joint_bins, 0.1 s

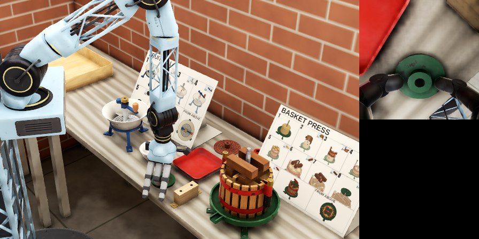R joints 11 52 4 131 55 -3 52, 500 -55 13, 0 1 -100, -44 -90 0, 49, tips 0 -37 159, 30 123 158, 0 36 161, -30 123 158. Torso joints 595. Base. Camera 278 -1556 1218, 16 83 -53, 98 -18 0

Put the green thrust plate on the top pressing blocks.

128 128 128 128 128 128 128 83 128 129 128 128 128 128 128 126 128 128 128 128 128 128 128 128
